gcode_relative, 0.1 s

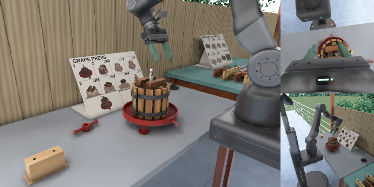R 426 78 298, -55 2 -84, 4 100 0, 70. Base. Camera -105 741 440, 67 -67 -34, -70 -71 2

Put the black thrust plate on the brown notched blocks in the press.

G91 G1 X10.1 Y-24.0 Z-0.2 A-0.1 B-1.7 C-2.1 S58.4
